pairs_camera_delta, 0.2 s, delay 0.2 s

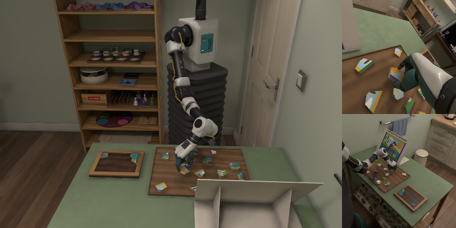R 62 256 1265, 0 88 47, -88 22 -42, 23, tips 15 20 124, 15 73 125, 7 44 66, -10 41 59, -22 41 54. Base. Camera 898, -1 -88 -48

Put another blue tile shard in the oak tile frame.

position x=-1 y=+0 z=-1 grip=-15 thumb thumb_x=+0 thumb_y=+6 thumb_z=-1 index index_x=+1 index_y=-6 index_z=-1 middle middle_x=+0 middle_y=+0 middle_z=+1 ring ring_x=+0 ring_y=+0 ring_z=+0 little little_x=+0 little_y=+0 little_z=+0 | base forward=-41 left=-34 turn_left=+3.5
